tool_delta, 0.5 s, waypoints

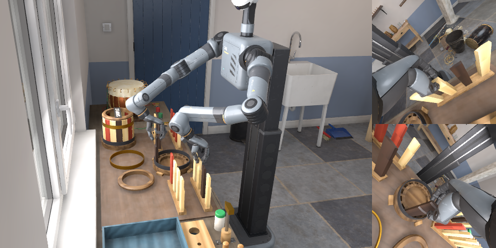R -131 789 1636, 9 97 -21, 95 -2 30, 26, tips 16 26 123, 25 68 124, 6 68 125, -13 40 66. L 92 800 1420, 0 100 1, -97 0 -23, 5, tips 17 -36 123, 24 -58 124, 6 -57 124, -13 -42 56. Base. Camera 980, 1 40 92, 100 -3 0

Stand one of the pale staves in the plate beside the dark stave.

R496501471500500500501t500499500i500500500m500500500r500500501 L498502451500500500495t505466482i498519492m500517491r500500500 B500500500
